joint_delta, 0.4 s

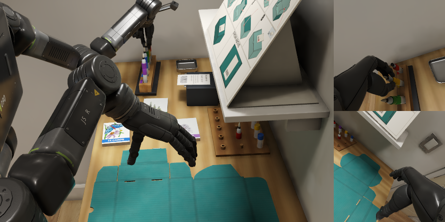R joints 90 60 -78 133 61 -87 72, 408 -200 261, 0 0 -100, 100 0 0, 96, tips 15 -12 123, 21 106 124, 4 106 125, -13 107 122, -28 104 102. L joints 40 30 26 70 -30 -99 58, 420 665 127, 0 0 -100, 26 -97 0, 8, tips 15 -34 124, 24 -58 125, 6 -57 125, -10 -40 59, -21 -40 53. Torso joints 313. Base. Camera 384 -882 807, 5 84 -54, 99 -9 -5

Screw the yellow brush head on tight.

L366540570631789619118492t501487496i498507498m500506498r500498497l500499498 B500500500
